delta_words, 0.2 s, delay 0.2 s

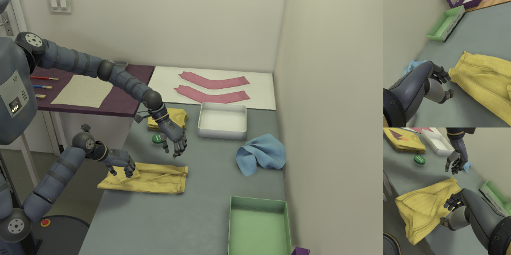R -254 959 996, -3 99 10, 93 -1 36, 26, tips 15 27 124, 21 67 125, 4 68 125, -12 68 122, -27 69 110. L -72 968 1113, -3 100 -3, -81 -1 58, 25, tips 15 -28 124, 21 -67 126, 4 -67 125, -12 -68 122, -28 -70 109. Base. Camera 1042, 1 60 80, 100 -1 0

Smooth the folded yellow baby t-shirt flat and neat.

R right 80 down 2 near 9 tipaway 1 cw 1 tipleft 1 open 1t500500500i500500500m500500500r500500500l500500500 L right 18 near 7 tipnear 1 ccw 1 tipleft 1 open 2t500501500i500500500m500500500r500500500l500500500
